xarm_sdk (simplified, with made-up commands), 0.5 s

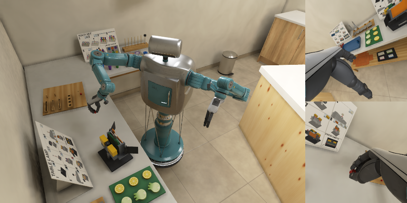R 530 -278 190, 0 -1 -100, 47 -88 1, 6, tips 16 37 124, 24 59 125, 6 57 125. L 309 420 302, 0 0 -100, -100 0 0, 96, tips 15 12 123, 21 -106 124, 4 -106 125. Base. Camera 1184 520 1129, -66 -36 -66, -50 86 3
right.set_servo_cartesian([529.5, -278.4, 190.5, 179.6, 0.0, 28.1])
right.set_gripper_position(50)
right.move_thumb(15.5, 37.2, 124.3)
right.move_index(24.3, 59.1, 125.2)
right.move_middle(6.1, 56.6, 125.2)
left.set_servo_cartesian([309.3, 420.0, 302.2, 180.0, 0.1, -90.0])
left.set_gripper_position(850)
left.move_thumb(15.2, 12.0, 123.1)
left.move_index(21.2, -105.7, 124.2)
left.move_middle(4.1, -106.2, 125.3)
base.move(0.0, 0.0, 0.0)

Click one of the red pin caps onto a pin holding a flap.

right.set_servo_cartesian([576.3, -140.0, 232.9, 179.8, -0.1, 54.9])
right.set_gripper_position(0)
right.move_thumb(16.4, 49.7, 120.3)
right.move_index(22.8, 52.5, 123.0)
right.move_middle(5.5, 51.2, 122.8)
left.set_servo_cartesian([309.2, 419.7, 301.9, 180.0, 0.0, -90.0])
base.move(-0.1, -0.2, 0.0)
